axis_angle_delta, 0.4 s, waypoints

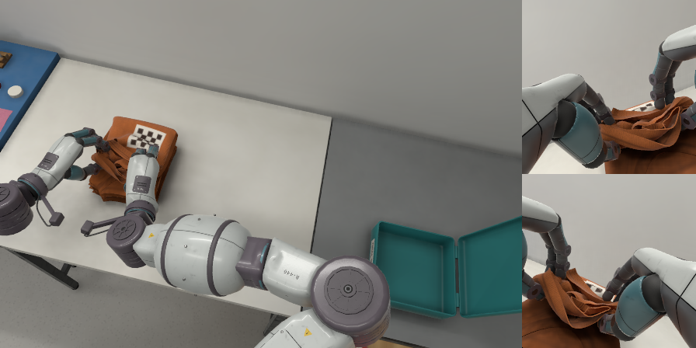R 753 -59 105, 58 21 -79, 81 -5 58, 24, tips 21 36 154, 30 80 155, 6 80 155. L 765 59 107, 55 -30 -78, -81 6 -59, 25, tips 21 -35 153, 30 -81 154, 5 -81 154. Base. Camera 311 -360 986, 48 1 -88, 15 -99 7

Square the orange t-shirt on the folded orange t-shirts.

right position: -0.4 0.0 0.4; rotation: 0.14 0.99 -0.02 0.5; gripper: 3.3; thumb: 0.1 -0.6 0.0; index: 0.0 0.6 0.0; middle: 0.0 0.6 0.0
left position: -0.4 0.1 0.5; rotation: 0.17 0.99 -0.02 0.9; gripper: 3.7; thumb: 0.0 0.7 0.0; index: 0.0 -0.7 0.0; middle: 0.0 -0.7 0.0
base: 0.0 0.0 0.0
